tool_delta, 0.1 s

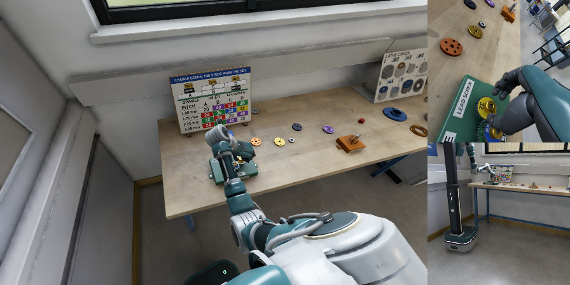R 131 662 438, 8 100 1, 99 -8 11, 31, tips 14 21 124, 24 67 125, 6 67 125, -10 41 60, -22 40 55. Base. Head -25 51. Camera 1601, 0 78 62, 100 0 0

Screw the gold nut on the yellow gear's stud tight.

R500499499500504449497t500504500i500501500m500500500r500499505l501499504 B500500500
